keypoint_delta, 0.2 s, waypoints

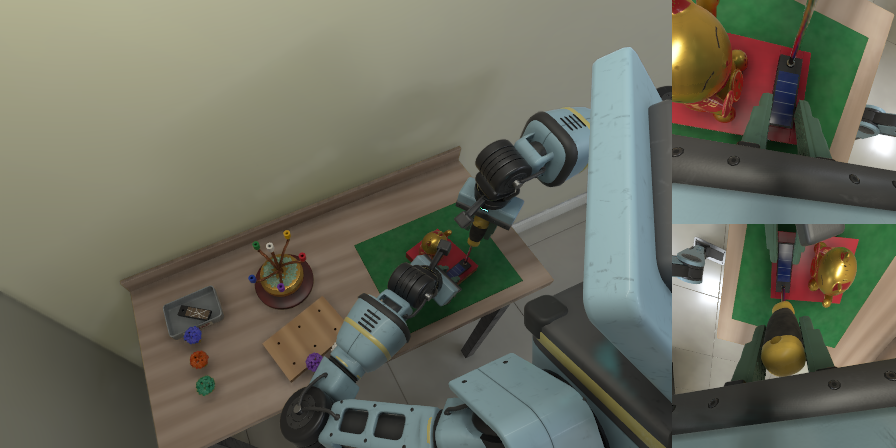R 248 793 474, 2 100 2, -82 0 57, 33. L 203 943 437, 53 73 43, 61 2 -79, 25. Base. Camera 1769, -6 84 53, 100 7 0

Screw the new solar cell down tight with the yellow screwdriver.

R501495498487501531504500478 L500500500496500505503501496 B500500500
